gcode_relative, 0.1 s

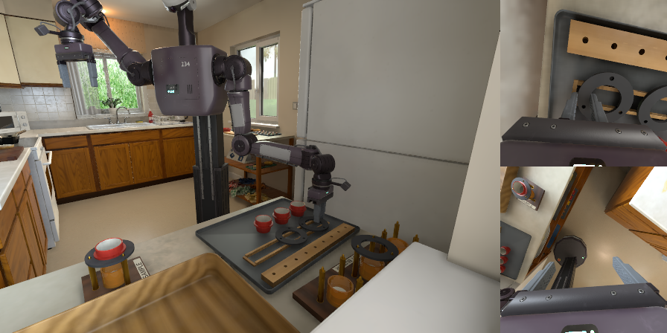R 374 -238 514, 0 0 -100, 0 -100 0, 110. L 187 576 26, 1 0 -100, 88 -47 0, 23. Base. Camera 1059 557 452, -93 -27 -26, -27 96 -1

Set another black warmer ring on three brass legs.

T2 G91 G1 X0.7 Y0.6 Z5.7 A0.0 B0.0 C0.0 S13.2
